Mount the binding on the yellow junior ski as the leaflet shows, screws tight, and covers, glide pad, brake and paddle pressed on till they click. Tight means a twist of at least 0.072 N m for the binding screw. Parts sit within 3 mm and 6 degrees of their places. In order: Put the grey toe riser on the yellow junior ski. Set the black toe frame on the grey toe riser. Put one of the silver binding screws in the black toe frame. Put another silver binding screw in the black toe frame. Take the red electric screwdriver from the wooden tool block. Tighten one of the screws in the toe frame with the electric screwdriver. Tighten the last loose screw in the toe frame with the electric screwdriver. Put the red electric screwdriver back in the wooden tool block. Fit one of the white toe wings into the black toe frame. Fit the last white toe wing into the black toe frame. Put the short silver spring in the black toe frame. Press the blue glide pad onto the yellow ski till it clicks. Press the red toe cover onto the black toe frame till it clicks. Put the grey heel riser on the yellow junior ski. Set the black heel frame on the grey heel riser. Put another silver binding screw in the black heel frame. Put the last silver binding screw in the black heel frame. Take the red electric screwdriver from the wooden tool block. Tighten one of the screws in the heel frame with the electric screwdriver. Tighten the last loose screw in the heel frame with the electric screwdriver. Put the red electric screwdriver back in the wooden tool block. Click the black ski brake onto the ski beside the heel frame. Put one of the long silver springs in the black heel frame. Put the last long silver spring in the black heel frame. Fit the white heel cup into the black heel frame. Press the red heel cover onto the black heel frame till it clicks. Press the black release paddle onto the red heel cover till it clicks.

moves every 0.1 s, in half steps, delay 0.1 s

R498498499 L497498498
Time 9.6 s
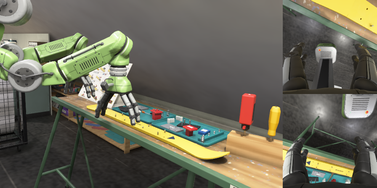C511 R480563464500600500411500546126t518426647i518574647m482574647r482426647e409526446 L424563560500600500589500455126t518574647i518426647m482426647r482574647e360515519

R498492499 L497492498
R497478498e500482500 L498480499e502480501
R496462499e500466500 L497462501e502464501
R497448501e502452501 L497448501e502454501
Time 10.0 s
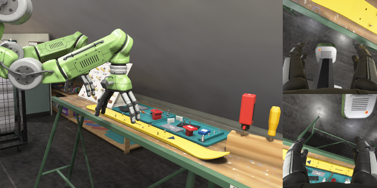C511 R480560464500600500411500545126t518426647i518574647m482574647r482426647e409524446 L424560560500600500589500454126t518574647i518426647m482426647r482574647e360513519

R497448498e502452501 L497448498e502454501
R497452498e502454501 L497452498e502454501
R497464501e500462500 L497462498e500458500
R497478501e500476500 L497478501e500472500
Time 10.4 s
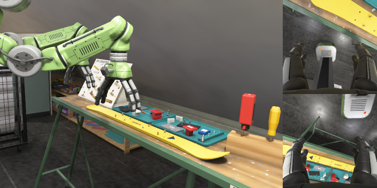C511 R480549463500600500411500546126t518426647i518574647m482574647r482426647e409514446 L424549560500600500589500455126t518574647i518426647m482426647r482574647e360503519

L497494501
hold
hold
hold
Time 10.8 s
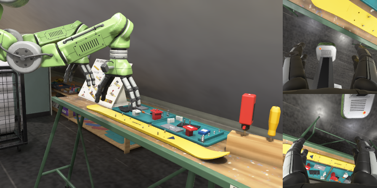C511 R480548464500600500411500546126t518426647i518574647m482574647r482426647e409511446 L424548560500600500589500455126t518574647i518426647m482426647r482574647e360500519

hold
B503498498
B509494492
B518488485
B527481478
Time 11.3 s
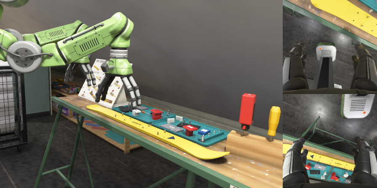C511 R481548463500600500411500546126t518426647i518574647m482574647r482426647e411511446 L425548560500600500589500454126t518574647i518426647m482426647r482574647e362500520

B536475472
B542470466
B547467461
B551464458
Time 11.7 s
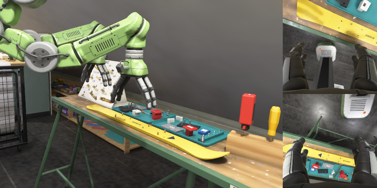C511 R496548461500600500415500553126t518426647i518574647m482574647r482426647e425511449 L449548562500600500585500447126t518574647i518426647m482426647r482574647e382500527

B554462456
B554461455
B554461455
B552462457
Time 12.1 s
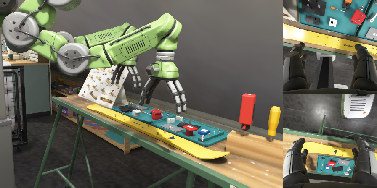C511 R522548454500600500423500563126t518426647i518574647m482574647r482426647e449511451 L487548560500600500577500437126t518574647i518426647m482426647r482574647e416500533

B549465460
B544469464
B539474468
B531479474
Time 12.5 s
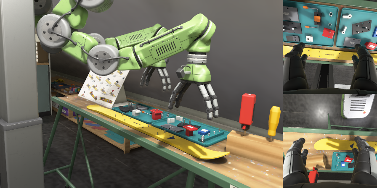C511 R544548444499600500431500572126t518426647i518574647m482574647r482426647e471511450 L523549553499600500569500428126t518574647i518426647m482426647r482574647e448500535

B523484481
B514490489
hold
hold
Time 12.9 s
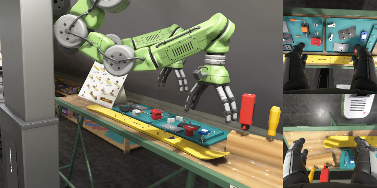C511 R555548438500600500435500576126t518426647i518574647m482574647r482426647e482511449 L540548549499600500565500424126t518574647i518426647m482426647r482574647e464500535

hold
hold
hold
hold
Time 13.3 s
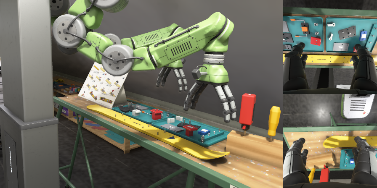C511 R553548438500600500435500576126t518426647i518574647m482574647r482426647e482511449 L538548549500600500565500424126t518574647i518426647m482426647r482574647e464500535

hold
hold
hold
R494500501 L491496502t500499500i500501500m500501500r500499500
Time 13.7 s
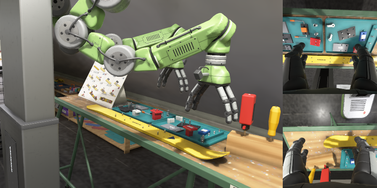C511 R555548438499600500435500576126t518426647i518574647m482574647r482426647e482511449 L540548549500600500565500424126t518574647i518426647m482426647r482574647e465500535

R495514507t500506500i500494500m500494500r500506500 L479498512500496500500t500494500i500506500m500506500r500494500
R494532519t500512500i500489500m500489500r500511500 L465500526500492500500t500488500i500512500m500512500r500488500
R490546545t500511500i500489500m500489500r500511500 L443502544500488500500t500489500i500512500m500512500r500488500
R484552572t500508502i500488503m500488503r500512503 L422502559500482500500t500491500i500511500m500511500r500489500
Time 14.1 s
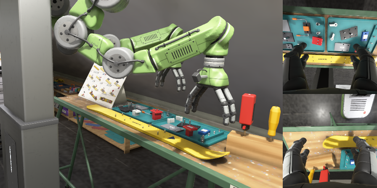C511 R554551440500600500435500576119t518432647i518568647m482568647r482432647e482514449 L536548551500600500567500426119t518568647i518432647m482432647r482568647e462501536

R479552598t500496500i500500499m500500499r500500499 L403506571500478500500t500494500i500504500m500504500r500496500
R475548613t500499499i500500499m500500499r500500499e480532506 L391510579500476500500t500495500i500504500m500504500r500496500
R473542621e487524506 L389514583500476502500t500500501i500505501m500505501r500494501
R474536625502502498500t500504500i500497500m500497500r500503500 L389518583500476502500t500490502i500526500m500526500r500474500
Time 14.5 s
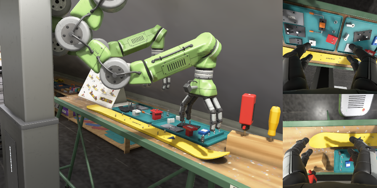C511 R551562458500600499435500576109t518436647i518561647m482561647r482439647e477522451 L518549565501600500577499436100t518557647i518442647m482442647r482558647e447506539

R476532628t500518502i500474501m500474501r500526501 L391522581500476502500t500500499i500502500m500502500r500498500
R478530628t500501500i500501500m500501500r500499500 L391524581502474502500t500494500i500507500m500507500r500493500
R476530628t500497499i500506499m500506499r500494499 L394528578501476504500t500503498i500488499m500488499r500512499
R476526628 L400528575502478502500
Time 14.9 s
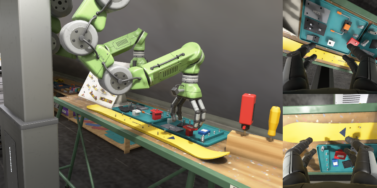C511 R546570485500600499436501577084t518447648i518547648m482547648r482453648e479527453 L495554582501600500587499451085t518554647i518452648m482452648r482547648e432511541

R477524624502502500500 L415526563500480502500i500493499m500493499
R478520618 L434522549500484502500t500501500
R481516598 L453516534502490502500
R486510575 L467510522502494502500
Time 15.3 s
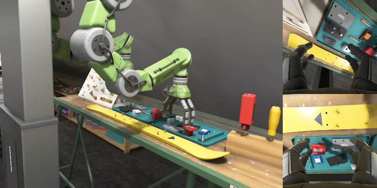C511 R541576510500600498436501577106t518439647i518561647m482561647r482439647e485531461 L478559595501600499593499464093t518555646i518446647m482446647r482554647e425514542

R488506553 L482504511
R491504535
R497502518
hold
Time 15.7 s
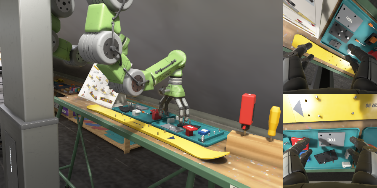C511 R539578523500600499436501577106t518439647i518561647m482561647r482439647e488531468 L474561599500600500594500466094t518555647i518445647m482445647r482555647e424514542

hold
R498498498
hold
hold
R498498498 L498498498
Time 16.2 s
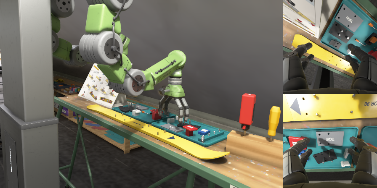C511 R539578524500600500436500577106t518439647i518561647m482561647r482439647e488531468 L474560599500600500594500466094t518555647i518445647m482445647r482555647e424514542

hold
R498498498
R498498498 L498498498
hold
L498498498
R498506498
R500520500500502500500
R500534500
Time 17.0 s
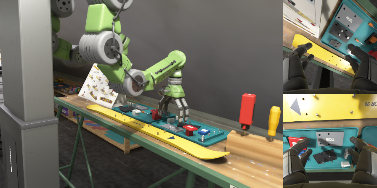C511 R539579524500600500437500577106t518439647i518561647m482561647r482439647e488531468 L474560599500600500594500466094t518555647i518445647m482445647r482555647e424514542

R500542500
R498538500
R498532498
R498520498
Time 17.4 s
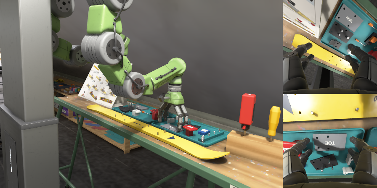C511 R539587524500600499437500578106t518439647i518561647m482561647r482439647e488534467 L474560599500600500594500466094t518555647i518445647m482445647r482555647e424514542

R498508498
hold
hold
hold
R500502500500500498500
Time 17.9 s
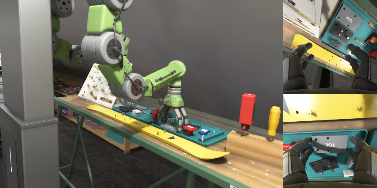C511 R539589524500600500437500578106t518439647i518561647m482561647r482439647e488535467 L474560599500600500594500466094t518555647i518445647m482445647r482555647e424514542

R500504500
R498506498
R498508498
R498510498
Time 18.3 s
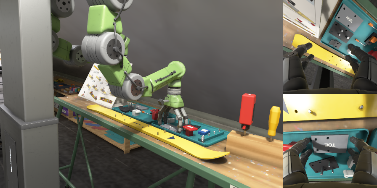C511 R539590524501600500437501578106t518439647i518561647m482561647r482439647e487535467 L474560599500600500594500466094t518555647i518445647m482445647r482555647e424514542

R498508498
R498498498
hold
hold
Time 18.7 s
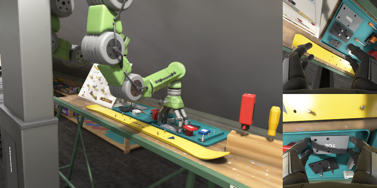C511 R539590524500600500437500578106t518439647i518561646m482561647r482439647e487535467 L473560598500600500594500466094t518555647i518445647m482445647r482555647e424514542

hold
hold
hold
R498500498t500506500i500495500m500495500r500505500
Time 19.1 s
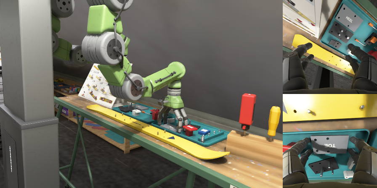C511 R539590524501600500437501578106t518439647i518561646m482561647r482439647e487535467 L474560599500600500594500466094t518555647i518445647m482445647r482555647e424514542

R498502498
Ri500494500m500495500r500505500
R500502498i500494500m500494500r500505500
Rt500497500i500494500r500505500
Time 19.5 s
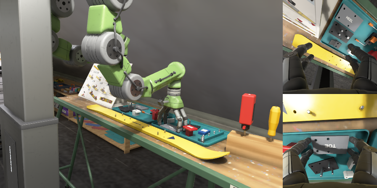C511 R538590524500600500437500578098t518444647i518558646m482558646r482443646e487535467 L473560599500600500594500466094t518555647i518445647m482445647r482555647e424514542

Rt500498501i500497501m500497501r500502501
Rt500503501i500492501m500493501r500508501
Ri500491501m500491501
Ri500491501
hold
R498494498m500492501r500509501
R498486498
R500480498m500493501r500508501
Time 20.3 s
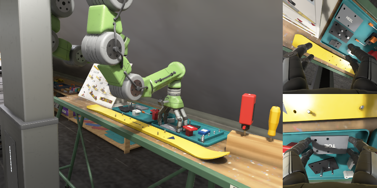C511 R539590524500600500437500578097t518444647i518556646m482556646r482444647e487535467 L474560599500600500594500466094t518555647i518445647m482445647r482555647e424514542

R498478498i500493501
R497468493
R491458484
R479452461
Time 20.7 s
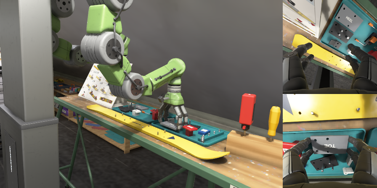C511 R538585524501600500437501578097t518443647i518556646m482556647r482443647e487534467 L474560599500600500594500466094t518555647i518445647m482445647r482555647e424514542

R467456439500498500500
R464474432500496502500
R467496437
R478516455498498502500
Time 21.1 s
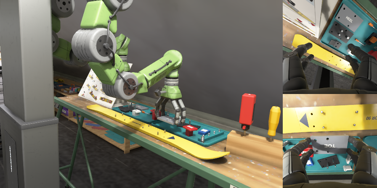C511 R533577513501600501436500577097t518443647i518556647m482556647r482443647e481533459 L474560599500600500594500466094t518555647i518445647m482445647r482555647e424514542

R486522475
R494516491
hold
R498500498
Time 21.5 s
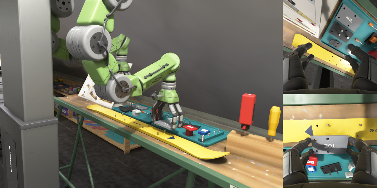C511 R530581507500600500435500576097t518443647i518556647m482556647r482443647e477534454 L474560599500600500594500466094t518555647i518445647m482445647r482555647e424514542

hold
hold
hold
R489500492
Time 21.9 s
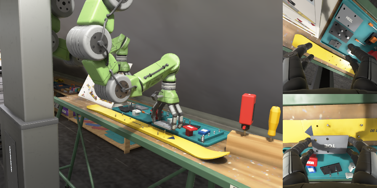C511 R530581507500600500435500576097t518443647i518556647m482556647r482443647e476534454 L474560599500600500594500466094t518555647i518445647m482445647r482555647e424514542

R481500484
R474504477500498500500
R472506476
R477510481
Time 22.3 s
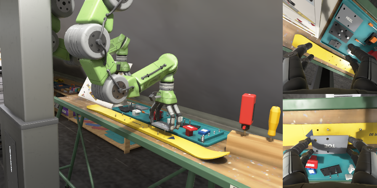C511 R527581504500600500435501576097t518443647i518556647m482556647r482443647e473535451 L474560599500600500594500466094t518555647i518445647m482445647r482555647e424514542

R484512487
R491510492
hold
hold
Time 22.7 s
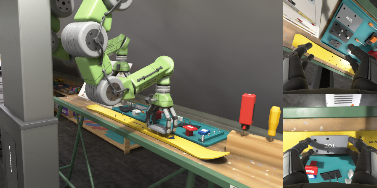C511 R523583502500600499435500576097t518443647i518556647m482556647r482443647e470535448 L474560598500600500594500466094t518555647i518445647m482445647r482555647e424514542

hold
hold
R498500498
R498504498
R500506500
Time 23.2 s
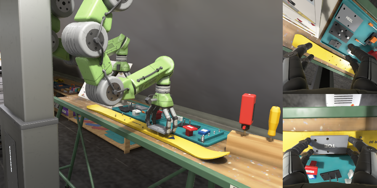C511 R523584502500600499435500576097t518443647i518556647m482556647r482443647e470535448 L474560599500600500594500466094t518555647i518445647m482445647r482555647e424514542

R500508500
R498508500
R498508498
R498508498
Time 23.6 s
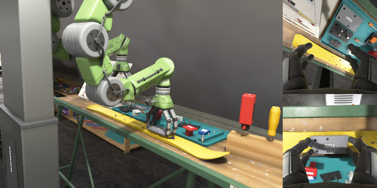C511 R523585502500600499435500576097t518443647i518556647m482556647r482443647e470536448 L474560599500600500594500466094t518555647i518445647m482445647r482555647e424514542

R498510498
R498510498
R498508498
hold
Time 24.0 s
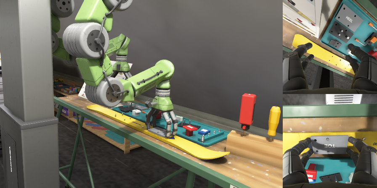C511 R523587502500600499435500576097t518443647i518556647m482556647r482443647e470536448 L474560599500600500594500466094t518555647i518445647m482445647r482555647e424514542

hold
Ri500495501m500495501r500507501
R498500498t500501500i500498500m500498500r500502500
Rt500499500i500501500m500501500r500499500
R498498498t500498500i500501500m500501500
Rt500498500i500502500m500502500r500498500
R498494500t500497500i500503500m500503500r500497500
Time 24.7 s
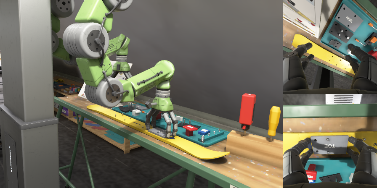C511 R523588502500600500435500576100t518442647i518557646m482557646r482442646e470536447 L474560599500600500594500466094t518555647i518445647m482445647r482555647e424514542

R498488500i500503500m500503500r500497500
R498482500i500503500m500503500
R498480498
R498482498
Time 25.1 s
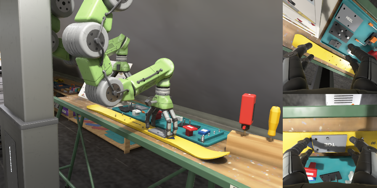C511 R523585502500600500435500576105t518439647i518560647m482560647r482439647e470536448 L474560599500600500594500466094t518555647i518445647m482445647r482555647e424514542

R500488500
Rt500500499
hold
R498498498
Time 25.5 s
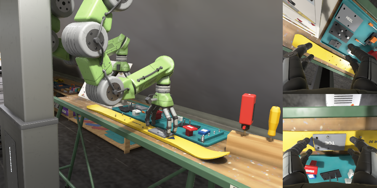C511 R523583502500600499435500576106t518439647i518561647m482561647r482439647e470535448 L474560599500600500594500466094t518555647i518445647m482445647r482555647e424514542

R500496498t500503500i500497500m500497500r500503500
R505486505500492500500t500509500i500492500m500492500r500509500
R513476515500482500500t500512500i500488500m500488500r500512500
R525472527500468500500i500488500m500488500r500512500
R538478538500456500500t500506500i500488500m500488500r500512500
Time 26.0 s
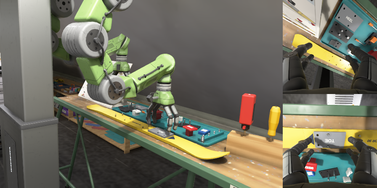C511 R525581503500600499430500572091t518447646i518554647m482554647r482447647e472534450 L474560598500600500594500466094t518555647i518445647m482445647r482555647e424514542

R552484550500440500500t500504500i500488500m500488500r500512500
R563490563500426500500t500504500i500488500m500488500r500512500
R570494570502416500500t500506500i500488500m500488500r500512500
R574496573502414498500t500508500i500488500m500488500r500512500
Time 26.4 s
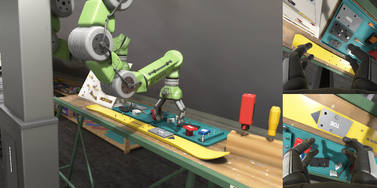C511 R535577514500600499407500537070t518454646i518540647m482539647r482461647e483531460 L474560599500600500594500466094t518555647i518445647m482445647r482555647e424514542

R572498571502414498500t500510500i500488500m500488500r500512500
R569498568502418498500t500512500i500488500m500488500r500512500
R556498557502432498500t500512500i500488500m500488500r500512500
R544498545502446498500t500512500i500495500m500495500r500505500
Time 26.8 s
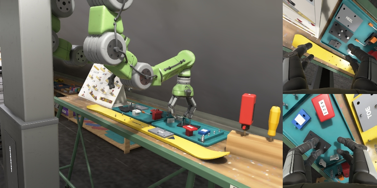C511 R550577529499600499403499477045t518465646i518526647m482526647r482475647e497525475 L474560599500600500594500466094t518555647i518445647m482445647r482555647e424514542

R533498533502460498500t500512500i500495500m500495500r500505500
R525498521502472498500t500506500i500498500m500498500r500501500
R512498510502484498500t500502499i500491498m500491498r500508498
Rt500502500i500498500m500498500r500502500
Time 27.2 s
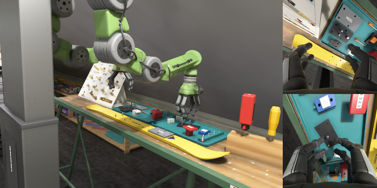C511 R558577537499600499415499448023t518479646i518519647m482518647r482482647e504520482 L474560599500600500594500466094t518555647i518445647m482445647r482555647e423514542

Rt500501500i500499500m500499500r500501500
Rt500505499i500496498m500496498r500504498
R498502498t500503500i500501500m500501500r500499500
R498512498t500501499i500497499m500498499r500503499
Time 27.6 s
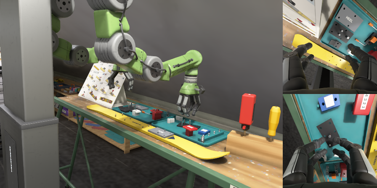C511 R559577537500600500416500446018t518481646i518515646m482515646r482485646e505520482 L474560599500600500594500466094t518555647i518445647m482445647r482555647e423514542

R498524498t500502499i500496499m500496499r500504499
R498532500t500499501i500501501m500501501r500499501
R498536500t500503500i500497499m500497499r500502499
R498532498r500502499
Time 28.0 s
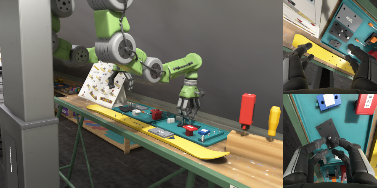C511 R559582537500600500416500446012t518484645i518512645m482512645r482488645e504522482 L474560599500600500594500466094t518555647i518445647m482445647r482555647e423514542

R498524498t500500501i500504501m500504501r500496501
R498512498r500495502
hold
hold
